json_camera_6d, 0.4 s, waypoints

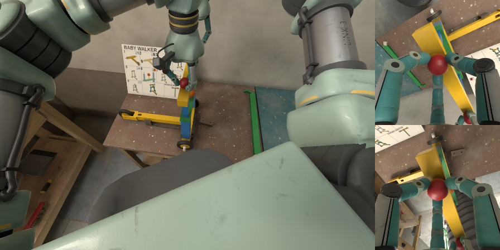R 24 -307 531, 0 51 86, 53 73 -44, 26, tips 0 -21 146, 20 11 146, -18 10 146. L -7 -129 424, 0 51 86, -100 -7 4, 27, tips 0 22 146, 18 -11 146, -18 -10 146. Base. Camera 742, 0 -51 -86
{"right": {"position": [0.024, -0.307, 0.531], "rotation": [0.850, -0.450, 0.274, 0.527, 0.730, -0.435], "gripper": 0.026, "thumb": [0.000, -0.021, 0.146], "index": [0.020, 0.011, 0.146], "middle": [-0.018, 0.010, 0.146]}, "left": {"position": [-0.007, -0.129, 0.424], "rotation": [-0.081, 0.857, -0.509, -0.997, -0.069, 0.042], "gripper": 0.027, "thumb": [0.000, 0.022, 0.146], "index": [0.018, -0.011, 0.146], "middle": [-0.018, -0.010, 0.146]}, "base": [0.000, 0.000, 0.000]}

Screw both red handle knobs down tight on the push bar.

{"right": {"position": [0.024, -0.308, 0.530], "rotation": [0.893, 0.385, -0.233, -0.449, 0.766, -0.459], "gripper": 0.012, "thumb": [0.000, -0.013, 0.143], "index": [0.009, 0.006, 0.142], "middle": [-0.009, 0.004, 0.142]}, "left": {"position": [-0.007, -0.129, 0.423], "rotation": [-0.851, 0.450, -0.272, -0.526, -0.729, 0.438], "gripper": 0.012, "thumb": [0.000, 0.014, 0.143], "index": [0.008, -0.003, 0.141], "middle": [-0.008, -0.005, 0.141]}, "base": [0.000, 0.000, 0.000]}
